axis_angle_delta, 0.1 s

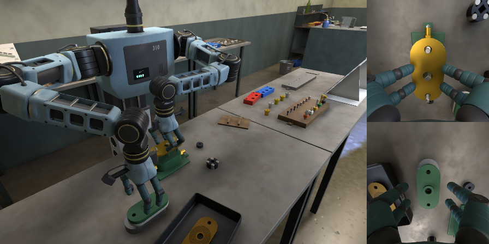R 451 -291 88, 0 0 -100, -100 2 0, 69, tips 19 -43 131, 19 43 131, -19 43 131, -19 -43 131. L 324 -98 90, 0 1 -100, 100 -3 0, 42, tips 19 29 113, 19 -29 113, -19 -29 113, -19 29 113. Base. Camera 834 -503 554, -63 60 -49, 70 72 -2

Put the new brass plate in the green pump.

right gripper: 7.0; thumb: 0.0 0.0 0.0; index: 0.0 0.0 0.0; middle: 0.0 0.0 0.0; ring: 0.0 -0.1 0.0
left position: -0.1 0.0 -2.2; rotation: -0.75 -0.66 -0.12 0.1; gripper: 2.7; thumb: 0.0 -1.5 -0.7; index: 0.0 2.1 -1.1; middle: 0.0 2.1 -1.1; ring: 0.0 -2.1 -1.1
base: 0.0 0.0 0.0
